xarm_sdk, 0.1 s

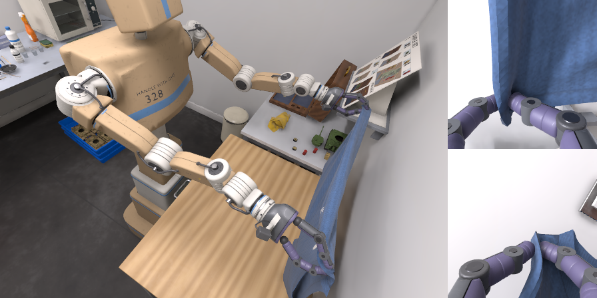R 774 -309 1331, 97 -24 5, -6 -46 -89, 1, tips 0 5 143, 0 22 146. L 776 312 1304, 100 0 -7, -7 0 -100, 0, tips 0 -6 142, 0 -22 145. Base. Camera 616 -546 1795, -27 61 -75, 86 50 10
right.set_servo_cartesian([774.1, -309.3, 1331.2, -86.7, -27.4, -105.1])
right.set_gripper_position(6)
right.move_thumb(0.0, 4.8, 143.4)
right.move_index(0.0, 22.3, 145.6)
left.set_servo_cartesian([775.6, 312.1, 1303.5, -94.2, -0.2, -90.1])
left.set_gripper_position(0)
left.move_thumb(0.0, -5.9, 142.0)
left.move_index(0.0, -22.0, 145.1)
base.move(0.0, 0.0, 0.0)

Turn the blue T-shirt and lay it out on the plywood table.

right.set_servo_cartesian([774.1, -309.4, 1331.4, -86.7, -27.4, -105.1])
right.set_gripper_position(0)
right.move_thumb(0.0, 14.8, 137.4)
right.move_index(0.0, 2.3, 137.6)
left.set_servo_cartesian([775.2, 311.4, 1304.6, -94.2, -0.2, -90.1])
left.move_thumb(0.0, -29.2, 124.4)
left.move_index(0.0, 20.3, 120.9)
